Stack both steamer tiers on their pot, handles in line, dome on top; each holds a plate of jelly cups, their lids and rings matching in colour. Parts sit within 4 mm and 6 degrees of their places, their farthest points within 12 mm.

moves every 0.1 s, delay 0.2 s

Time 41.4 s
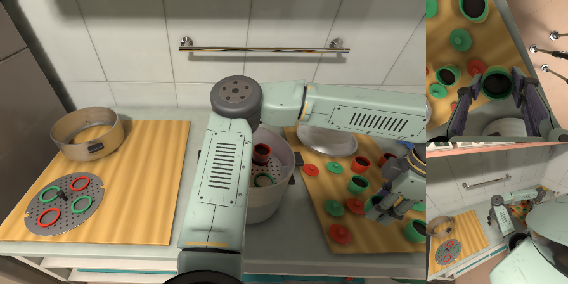C543 R597609313501600501448501415049e510556335

R458467512500503501500
R457468513500503501500
R457470513500503501500
R454475514500503501500
R452481514500503501500e454491485
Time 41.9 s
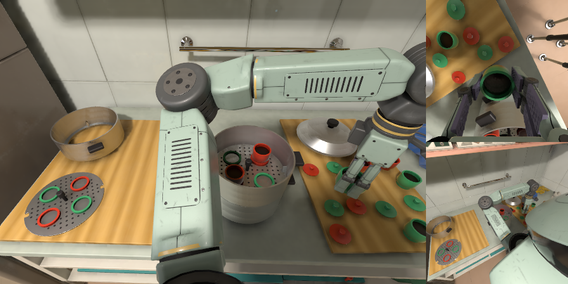C543 R575591320501600500443500418049e487550333

R449488516499504500500e450495482
R449496515e452504482
R451506515500503501500e454502478
R456515513500503501500e458504478
R469528509
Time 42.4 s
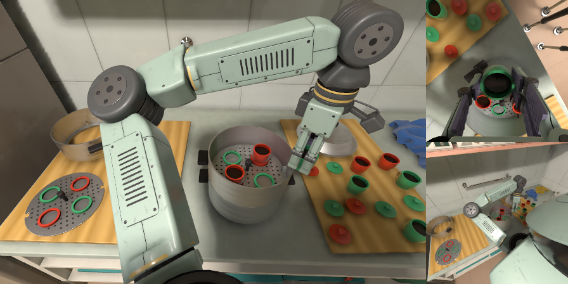C543 R548582328501600500439500421049e462549325

R486537505e483513493
R496534502e490499492
R499522500e495495494
R500510499e498501499
Re500503501
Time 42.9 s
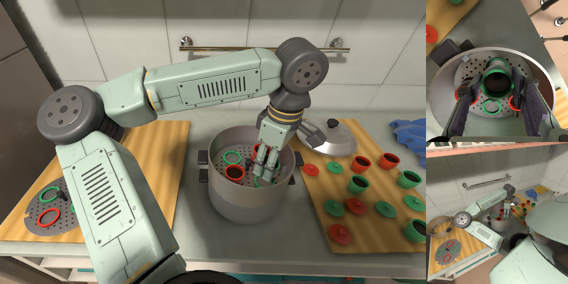C543 R535597332500600499436499423049e447552318

hold
hold
hold
hold
R500504500
R501508500
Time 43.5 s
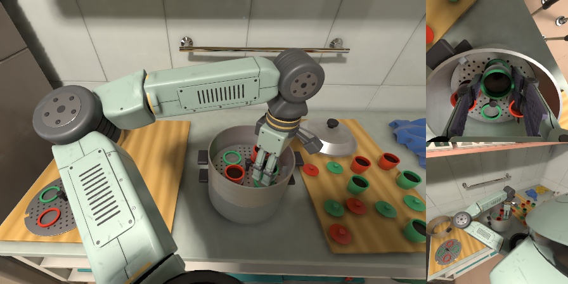C543 R535600332500600500436500423049e447552318

R501510500
R501509500
R500508500
R500507500500501500514
R500504500
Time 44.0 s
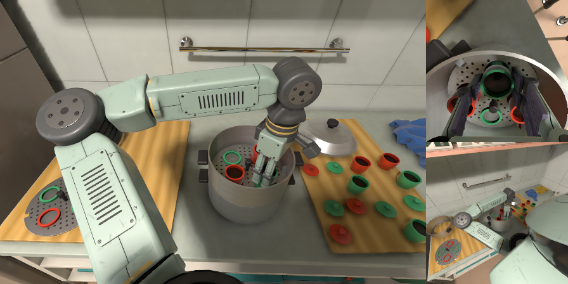C543 R535604332500600500436500423049e446554318

R500501500
hold
hold
hold
R500493500
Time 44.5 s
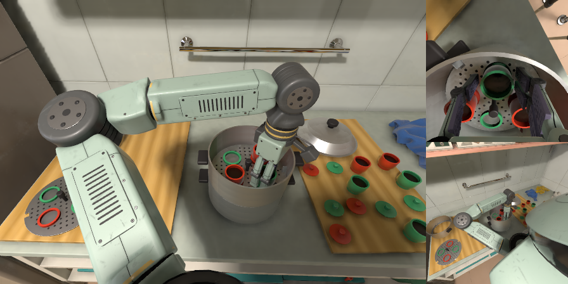C543 R535606332500600500436500423063e446555318

R500483500
R501470500
R504461500
R515462501
R528472503
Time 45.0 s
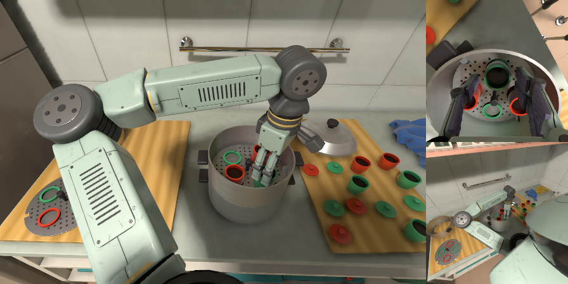C543 R535596332500600500436500423063e447552318

R540485505
R548494507
R552500507
R551502506
R549506506
